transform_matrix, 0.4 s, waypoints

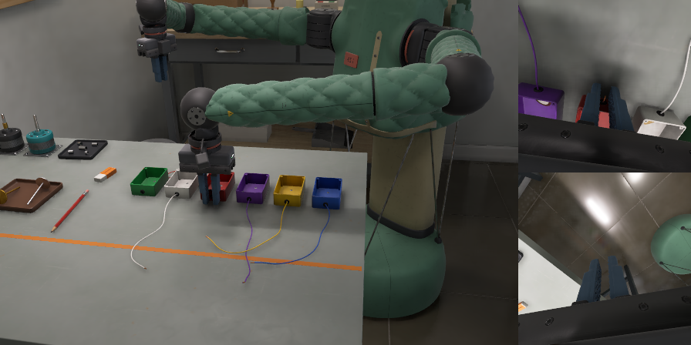R 703 -315 145, 0 0 -100, -98 -18 0, 12. L 881 206 16, 0 0 -100, 64 -77 0, 13. Camera 1377 1035 569, -54 -71 -46, -78 62 -4
right matrix: 0.181 -0.983 0.004 0.703 -0.983 -0.181 0.005 -0.315 -0.004 -0.005 -1.000 0.145; gripper: 0.012
left matrix: 0.767 0.642 -0.002 0.881 0.642 -0.767 0.004 0.206 0.001 -0.004 -1.000 0.016; gripper: 0.013

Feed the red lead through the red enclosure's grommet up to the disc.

right matrix: 0.182 -0.983 0.004 0.703 -0.983 -0.182 0.003 -0.315 -0.002 -0.005 -1.000 0.145
left matrix: 0.767 0.642 0.005 0.888 0.642 -0.767 0.010 0.210 0.010 -0.004 -1.000 0.017; gripper: 0.000
